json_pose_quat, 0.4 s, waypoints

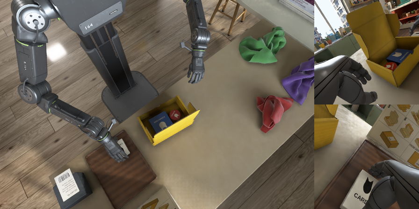R 496 -262 22, 1 14 -99, 99 -11 -1, 81, tips 13 -17 100, 18 95 101, 3 96 102, -10 96 99, -24 94 81. L 456 211 131, 3 -37 -93, -86 46 -21, 24, tips 12 -21 104, 17 -57 105, 3 -58 105, -10 -58 102, -23 -60 92. Base. Camera 758 -172 944, -33 19 -92, 61 79 -6
{"right": {"position": [0.496, -0.262, 0.022], "rotation": [0.049, -0.743, -0.666, -0.050], "gripper": 0.081, "thumb": [0.013, -0.017, 0.100], "index": [0.018, 0.095, 0.101], "middle": [0.003, 0.096, 0.102], "ring": [-0.010, 0.096, 0.099], "little": [-0.024, 0.094, 0.081]}, "left": {"position": [0.456, 0.211, 0.131], "rotation": [0.081, 0.493, -0.850, 0.169], "gripper": 0.024, "thumb": [0.012, -0.021, 0.104], "index": [0.017, -0.057, 0.105], "middle": [0.003, -0.058, 0.105], "ring": [-0.010, -0.058, 0.102], "little": [-0.023, -0.060, 0.092]}, "base": [0.000, 0.000, 0.000]}

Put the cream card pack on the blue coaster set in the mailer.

{"right": {"position": [0.495, -0.261, 0.019], "rotation": [0.048, -0.743, -0.666, -0.051], "thumb": [0.013, -0.009, 0.104], "index": [0.018, 0.087, 0.105], "middle": [0.003, 0.087, 0.105], "ring": [-0.010, 0.087, 0.102], "little": [-0.024, 0.085, 0.087]}, "left": {"index": [0.017, -0.058, 0.105]}}
